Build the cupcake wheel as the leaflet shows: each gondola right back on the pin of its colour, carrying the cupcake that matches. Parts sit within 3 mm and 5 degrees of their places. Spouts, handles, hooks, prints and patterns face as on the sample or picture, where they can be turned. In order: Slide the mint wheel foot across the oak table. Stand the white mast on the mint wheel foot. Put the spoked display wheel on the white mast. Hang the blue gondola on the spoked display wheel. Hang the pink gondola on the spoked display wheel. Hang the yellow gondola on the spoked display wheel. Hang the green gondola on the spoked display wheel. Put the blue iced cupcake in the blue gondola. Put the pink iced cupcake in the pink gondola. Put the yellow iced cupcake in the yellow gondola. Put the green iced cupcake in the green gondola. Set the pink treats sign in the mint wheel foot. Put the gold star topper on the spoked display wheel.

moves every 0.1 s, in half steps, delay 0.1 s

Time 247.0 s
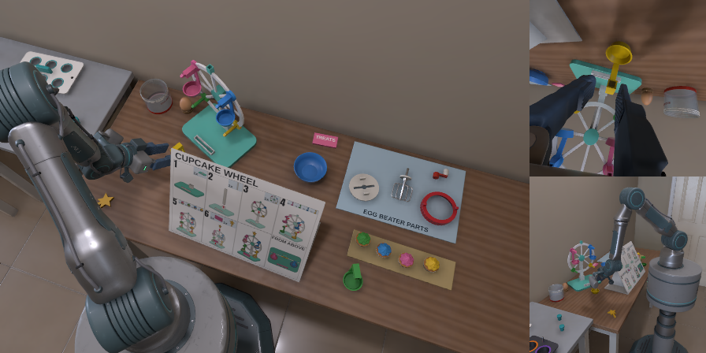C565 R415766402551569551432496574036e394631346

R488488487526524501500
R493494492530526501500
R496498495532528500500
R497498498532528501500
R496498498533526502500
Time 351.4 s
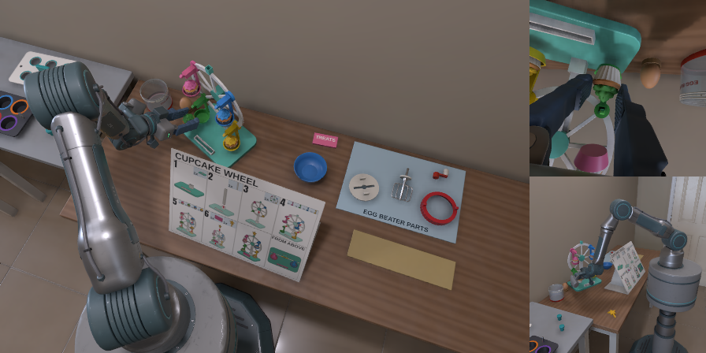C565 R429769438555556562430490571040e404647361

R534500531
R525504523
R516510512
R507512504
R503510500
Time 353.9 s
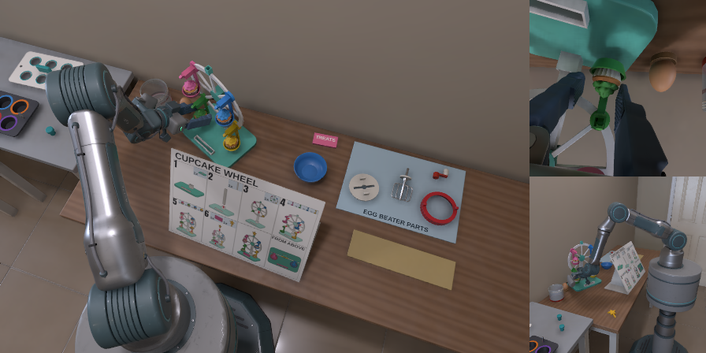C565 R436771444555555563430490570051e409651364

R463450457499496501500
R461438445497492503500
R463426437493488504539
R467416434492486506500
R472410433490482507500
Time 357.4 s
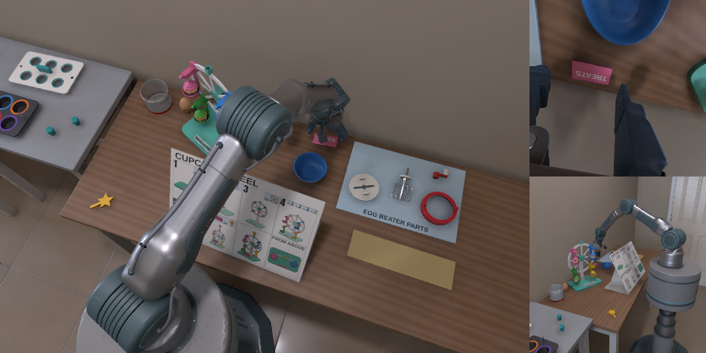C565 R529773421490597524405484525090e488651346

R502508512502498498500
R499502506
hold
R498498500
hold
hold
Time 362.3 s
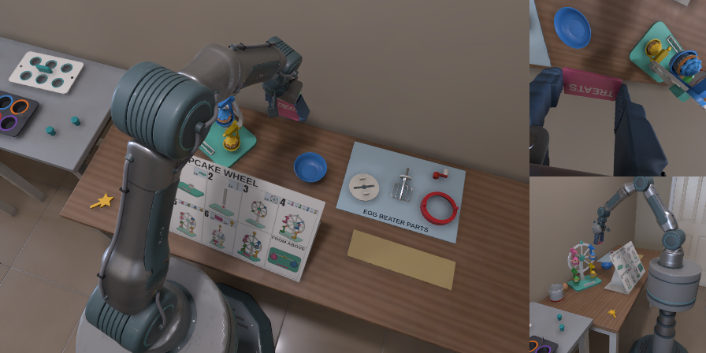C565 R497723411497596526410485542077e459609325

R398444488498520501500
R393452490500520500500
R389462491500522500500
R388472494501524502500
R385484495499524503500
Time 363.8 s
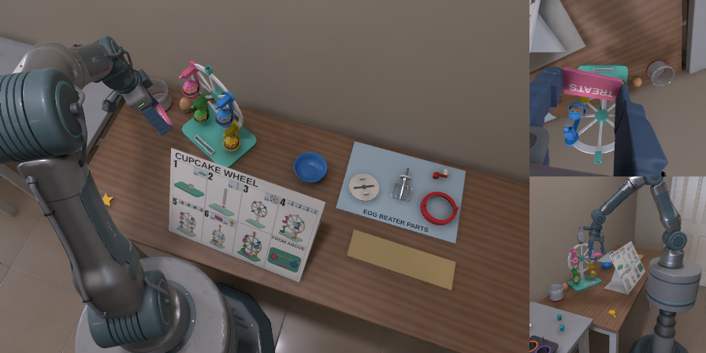C565 R416722408513597522454486587077e421602320

R419578502501524503500
R426586502501524503500
R434592502501522503500
R441596503500522500500
R450600504500520500500
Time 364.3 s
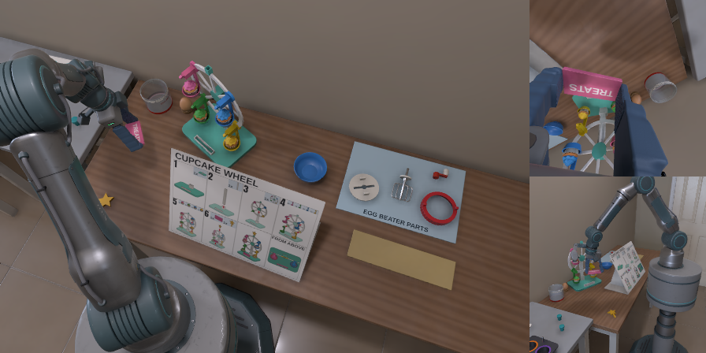C565 R395743409517597519474486595077e407614334

R459604505502518501500
R468606504501516502500
R478598505502514502500
R487584506500512502500
R493558503502508500500
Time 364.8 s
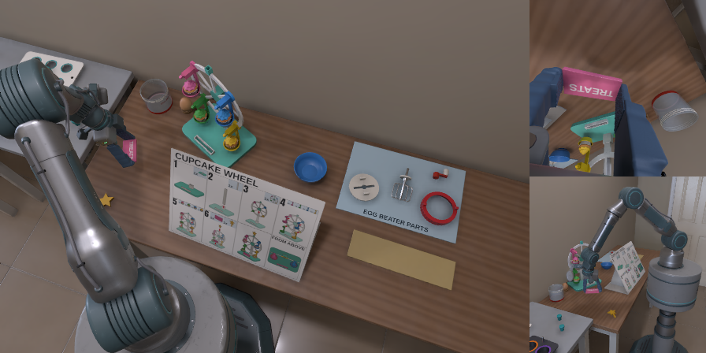C565 R385770412520597516489486598077e396632348

R498534500502504500500
R498514498
R500504498
hold
R502498498
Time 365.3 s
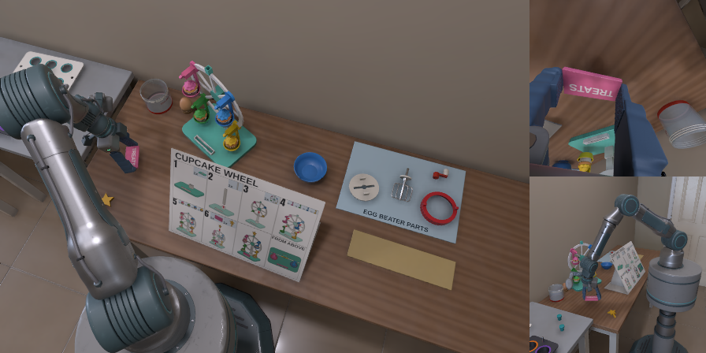C565 R384779412521597516493486599077e393639353

hold
R500498498500502500500
hold
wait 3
R502496498
R504496497
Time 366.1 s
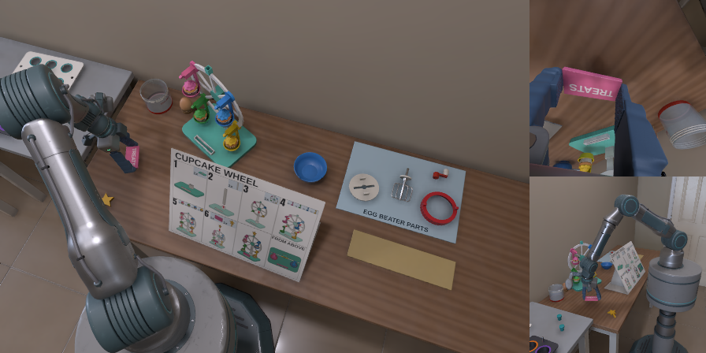C565 R384779412521597515494486599077e393640353

hold
R504498497
hold
hold
hold
R500502498
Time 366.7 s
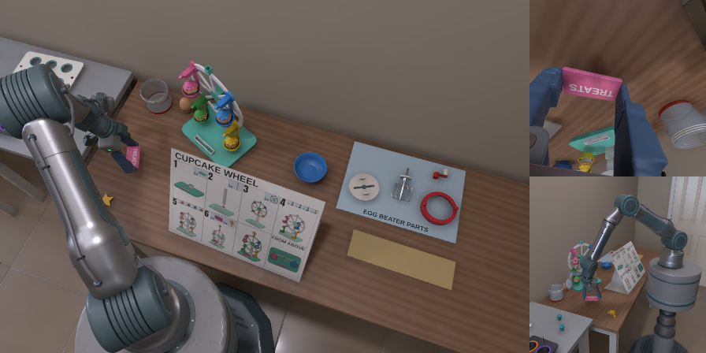C565 R385779412521597515494486599077e394639353

R500508496
R500520496500500498500
R500526496
R500530496500500498500
R500526496
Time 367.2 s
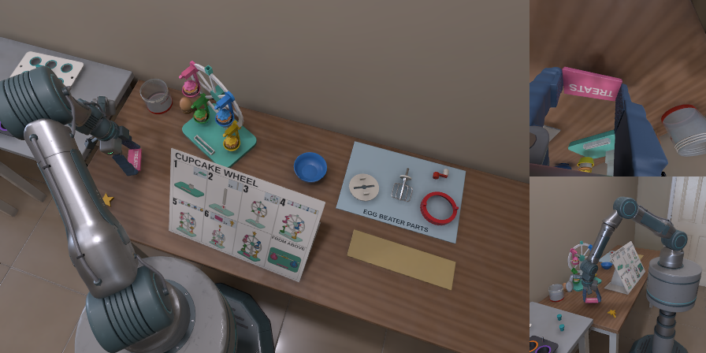C565 R385784412522596515494486599077e393642354

R500520496
R500514496
R500508496
R502504498
hold
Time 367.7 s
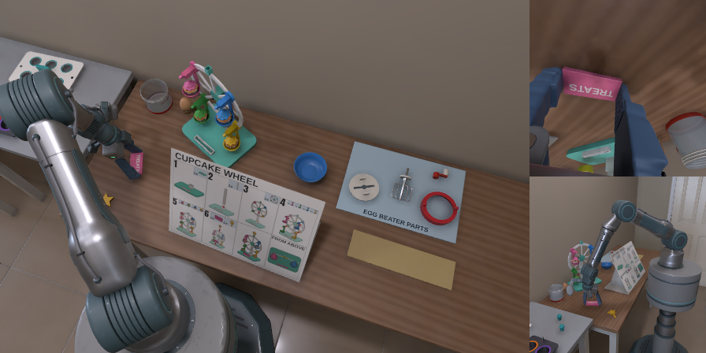C565 R384789412522596515494486599077e391646356

hold
hold
R500496498500500498512
hold
hold
hold
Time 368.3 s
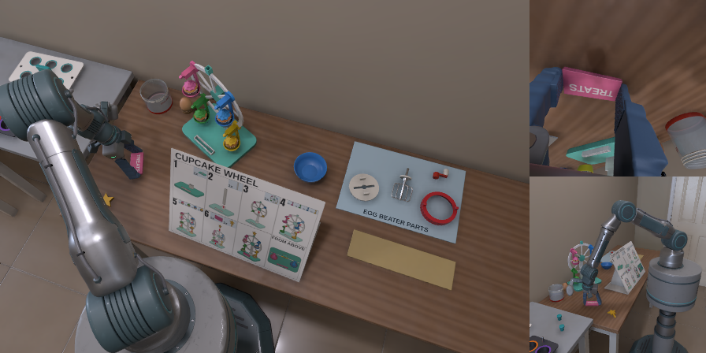C565 R385789412523596515493486599078e391647356

hold
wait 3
R500496500
R500494500
R498484500
R496474498500500502500
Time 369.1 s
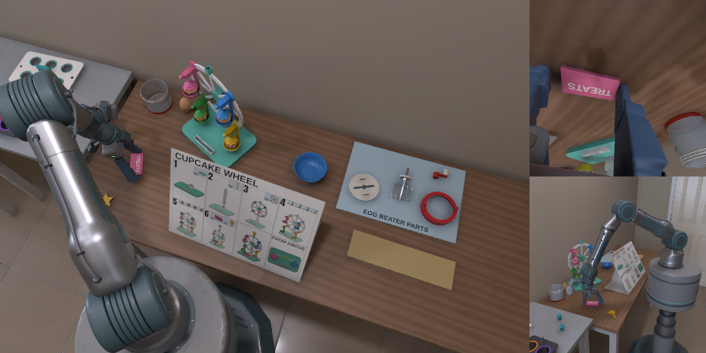C565 R384789412523596515493486599090e391647356

R495462495495500505500
R497458494493498507500
R500462496488498513500
R502470496484498518500
R504478498481500526500
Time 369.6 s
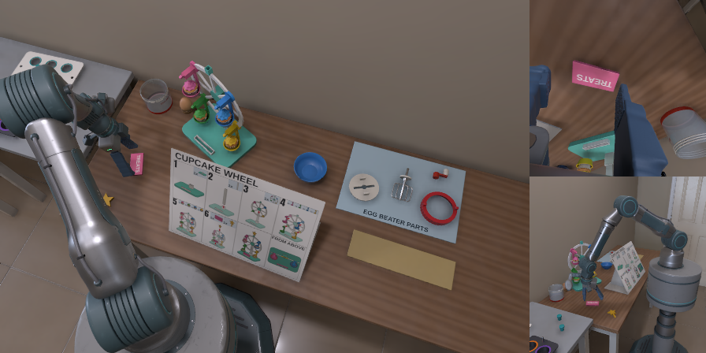C565 R383780412516598509493492599090e394641354

R504484498483498530500
R504488498485498533500
R502490498489496535500
R502490498491496537500
R502490498495498538500
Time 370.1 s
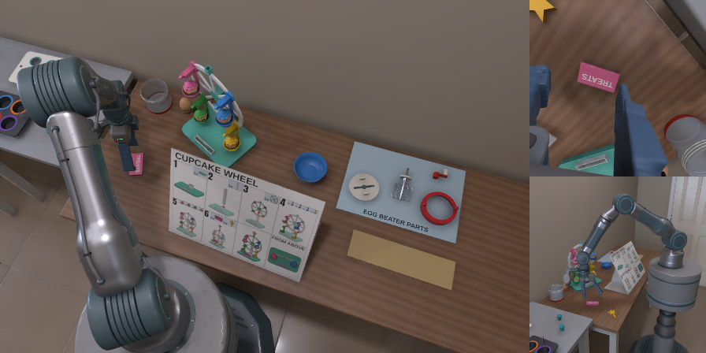C565 R384777412489599496491503600090e405639357

R502490498499498538500
R502490498503500538500
R502488500507500539500
R502488500510502537500
R502488500512502532500
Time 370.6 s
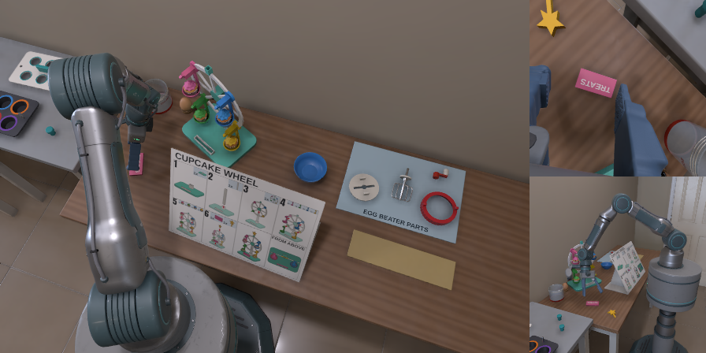C565 R384775412457590498490498600090e418639360

R500490500512502526500
R500492500511502518500
R500496500508502510500
R501496498503500505500
R501496498501500503500
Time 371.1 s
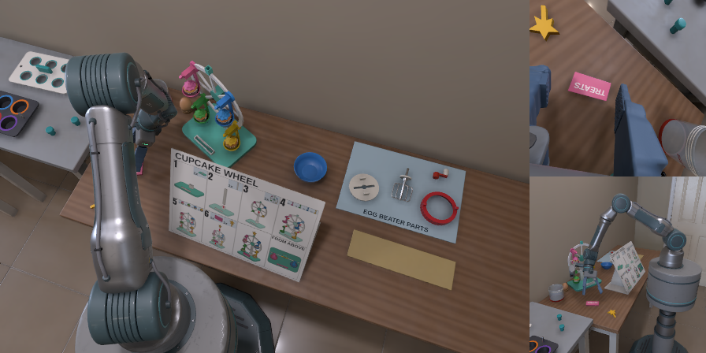C565 R384774413443582507493487599090e424640361

hold
hold
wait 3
R499506496
R499516496
R498532495
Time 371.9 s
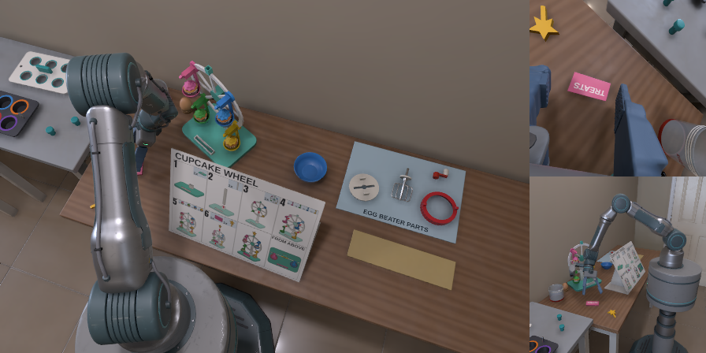C565 R384774413442581507494487599090e424640361

R497544495
R498550495500502500500
R499544496
R500530494
R502518494
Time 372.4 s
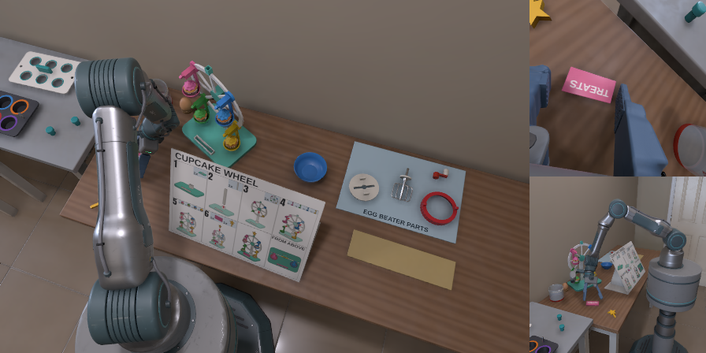C565 R383785413442581507494488599090e424648365

R501508496
hold
R501498496500500500474
hold
hold
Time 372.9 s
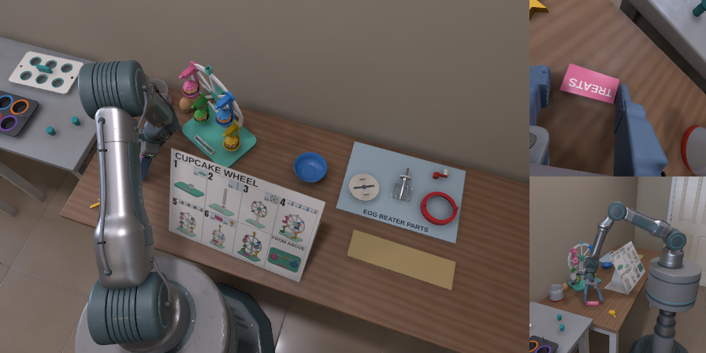C565 R383788412442581507494487599090e424650366

hold
hold
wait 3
R501494496
R503486497503500499500
R511474497506500494500
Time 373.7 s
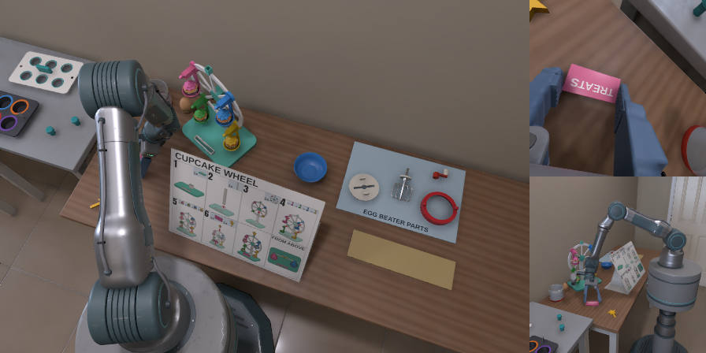C565 R384788412442581507494488599078e424650366

R522464497508498488500
R533460497512496479500
R542458496516494474500
R546462497519492469500
R547468496518492467500
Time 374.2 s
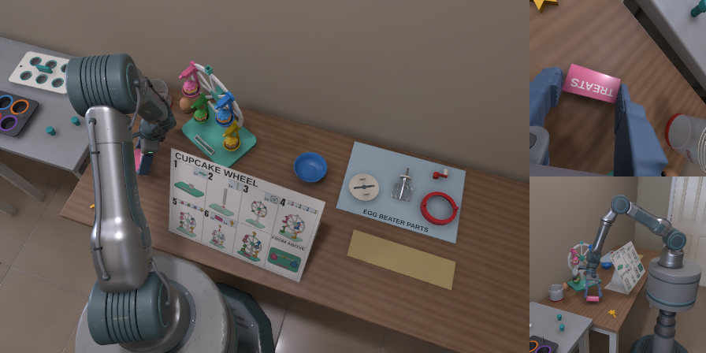C565 R390780412453587513490480597078e423639360

R547476497518492466500
R546478496518492467500
R547482496518490464500
R545484496517488464500
R542488498515488465500
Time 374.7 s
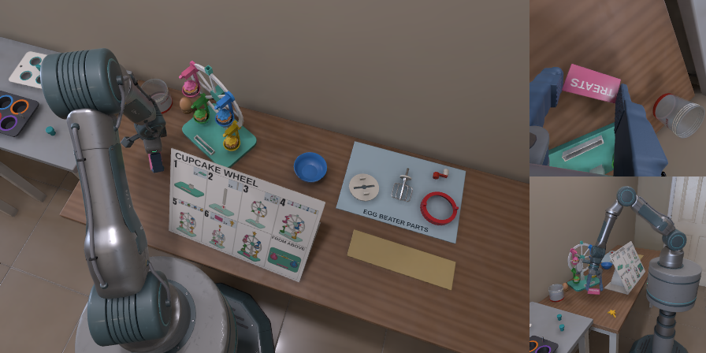C565 R401774411478594525476470592078e421629353

R541488500515488465500
R541490497514488464500
R540492497513488464500
R540494497511488464500
R538494501512488465500
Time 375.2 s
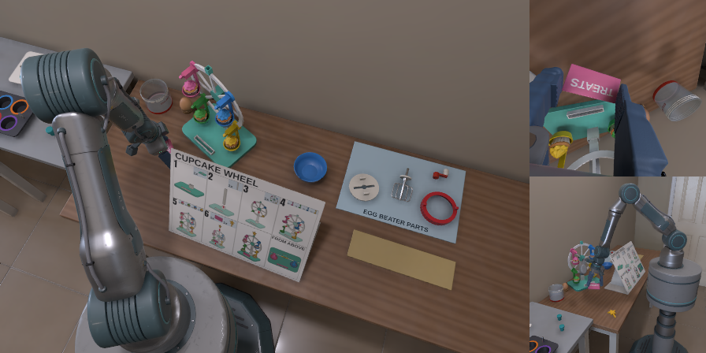C565 R411772412503593536456469584078e416626349

R537494504512488465500
R533496506513488465500
R534498508512486464500
R533498510513486464500
R531498513512488463500
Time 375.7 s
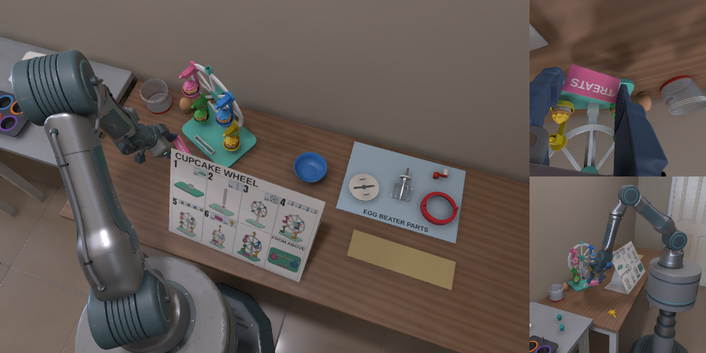C565 R420771414526584547439477575078e411628351

R529502512510488464500
R529504516511488464500
R530506521512488464500
R528508523510490468500
R526508522510494472500
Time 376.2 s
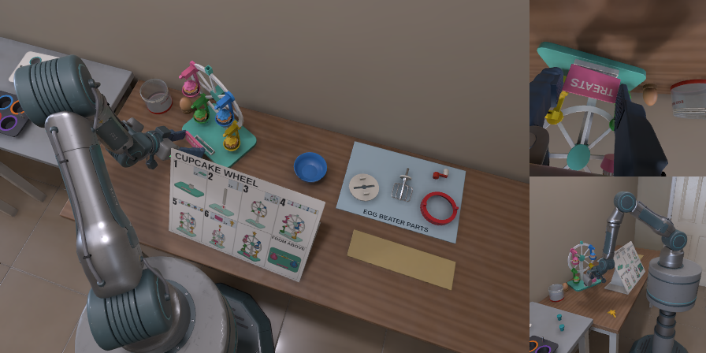C565 R428772418544568558425492566078e406638356

R520506514508496482500
R512502508507498489500
R508498504503498495500
hold
hold
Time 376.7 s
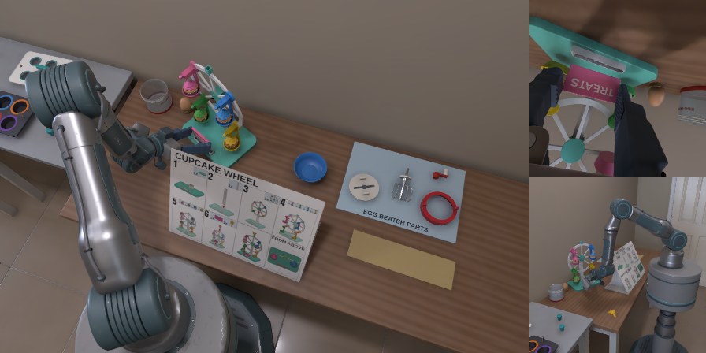C565 R432774422551557564422499563078e404645360

hold
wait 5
R503502498502502499500
R503506498
R502514496503502500500
R500516497501502502500
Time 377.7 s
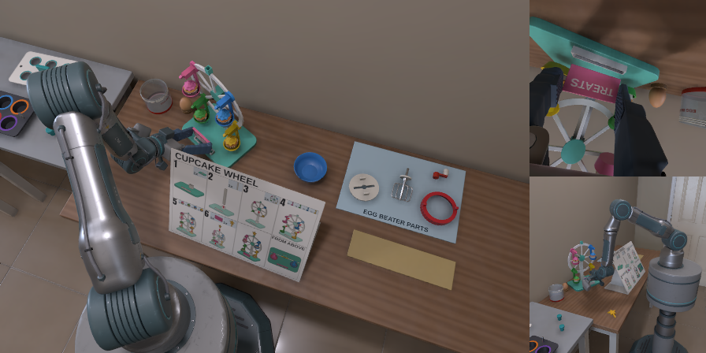C565 R433775422552557563423500564078e404647361

R500520497
R502520499500502500500
R502516496
R503510497
R502504499
